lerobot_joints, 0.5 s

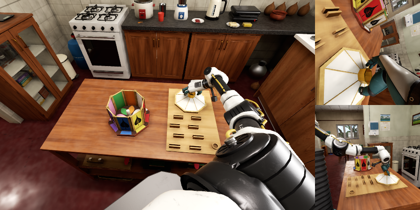R joints 19 51 54 84 -59 -98, 454 -607 878, 32 -27 -91, 64 77 -1, 68, tips 15 5 124, 24 88 126, 6 88 125, -10 41 66, -21 39 60. Torso joints 444. Base. Head -35 50. Camera 54 -51 1542, 52 -37 -77, -58 -82 0
{"j1.pos": 18.9, "j2.pos": 51.2, "j3.pos": 53.9, "j4.pos": 84.4, "j5.pos": -58.9, "j6.pos": -98.4, "grip.pos": 71, "thumb_x.pos": 14.7, "thumb_y.pos": 5.1, "thumb_z.pos": 124.4, "index_x.pos": 23.6, "index_y.pos": 87.9, "index_z.pos": 125.7, "middle_x.pos": 6.3, "middle_y.pos": 88.2, "middle_z.pos": 125.1, "ring_x.pos": -9.9, "ring_y.pos": 40.6, "ring_z.pos": 66.4, "little_x.pos": -21.5, "little_y.pos": 38.6, "little_z.pos": 59.8, "t1.pos": 443.5, "forward.pos": 0.0, "left.pos": 0.0, "turn_left.pos": 0.0, "pan.pos": -35.2, "tilt.pos": 50.1}

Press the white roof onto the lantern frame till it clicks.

{"j1.pos": 18.8, "j2.pos": 51.2, "j3.pos": 54.0, "j4.pos": 84.3, "j5.pos": -58.7, "j6.pos": -98.0, "grip.pos": 60, "thumb_x.pos": 14.7, "thumb_y.pos": 10.1, "thumb_z.pos": 124.4, "index_x.pos": 23.6, "index_y.pos": 83.9, "index_z.pos": 125.7, "middle_x.pos": 6.3, "middle_y.pos": 83.2, "middle_z.pos": 125.0, "ring_x.pos": -9.9, "ring_y.pos": 40.7, "ring_z.pos": 66.4, "little_x.pos": -21.3, "little_y.pos": 38.6, "little_z.pos": 59.8, "t1.pos": 443.5, "forward.pos": -0.1, "left.pos": 0.0, "turn_left.pos": 0.0, "pan.pos": -35.2, "tilt.pos": 50.1}
